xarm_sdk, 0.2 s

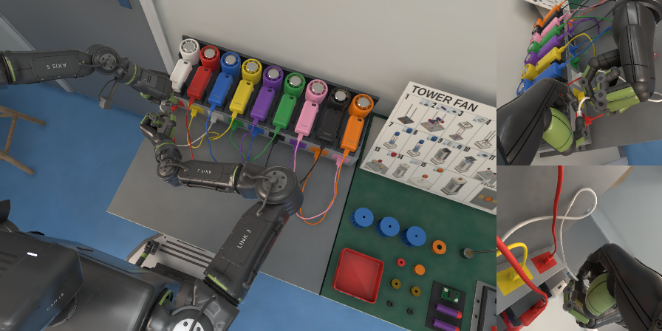R 519 103 104, 99 16 0, -14 89 -44, 0, tips 18 40 106, 19 50 108, 7 45 63, -10 43 56, -22 42 51. L 541 121 93, 9 3 -100, -23 97 1, 2, tips 18 -35 106, 19 -59 108, 7 -45 63, -10 -43 56, -22 -42 51. Base. Camera 174 -274 951, 30 10 -95, 34 -94 1
right.set_servo_cartesian([519.1, 102.6, 103.7, -89.9, 63.8, -80.7])
right.set_gripper_position(0)
right.move_thumb(17.7, 40.1, 105.7)
right.move_index(19.4, 50.1, 107.9)
right.move_middle(6.5, 45.0, 62.6)
right.move_ring(-10.4, 42.8, 55.8)
right.move_little(-22.1, 41.7, 50.9)
left.set_servo_cartesian([540.8, 120.9, 92.6, 179.7, 5.2, -166.8])
left.set_gripper_position(18)
left.move_thumb(17.7, -34.9, 105.8)
left.move_index(19.2, -58.7, 107.8)
left.move_middle(6.6, -45.2, 62.6)
left.move_ring(-10.1, -42.9, 55.9)
left.move_little(-21.8, -41.7, 50.7)
base.move(0.0, 0.0, 0.0)

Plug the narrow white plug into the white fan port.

right.set_servo_cartesian([520.4, 102.4, 101.6, -89.9, 63.7, -80.8])
right.move_thumb(18.5, 45.7, 103.0)
right.move_index(20.4, 44.6, 104.4)
right.move_ring(-10.6, 43.0, 55.8)
right.move_little(-21.7, 41.7, 50.9)
left.set_servo_cartesian([544.3, 119.9, 95.6, 179.8, 11.2, -171.8])
left.set_gripper_position(0)
left.move_thumb(18.6, -43.7, 101.6)
left.move_index(20.3, -49.9, 103.0)
left.move_middle(6.6, -44.5, 63.0)
left.move_ring(-10.1, -43.4, 55.6)
left.move_little(-21.5, -41.7, 50.6)
base.move(0.1, 0.0, 0.0)
